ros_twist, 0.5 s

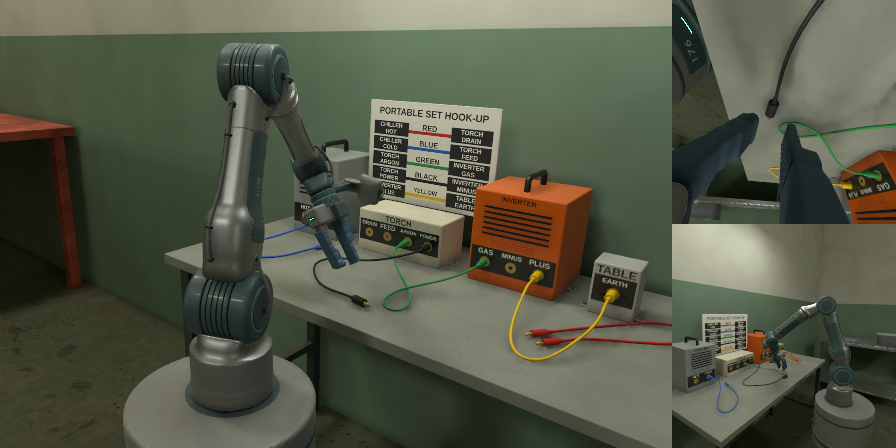R 439 -36 949, -5 -52 -85, 96 -27 11, 33. Base. Camera -656 -577 1405, 84 45 -29, 48 -88 2

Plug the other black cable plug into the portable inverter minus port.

twist: {linear: {x: -0.013, y: -0.016, z: -0.045}, angular: {x: -0.01, y: -0.01, z: -0.09}}
gripper: {position: 0.033}
cmd_vel: {linear: {x: 0.000, y: 0.000}, angular: {z: 0.000}}
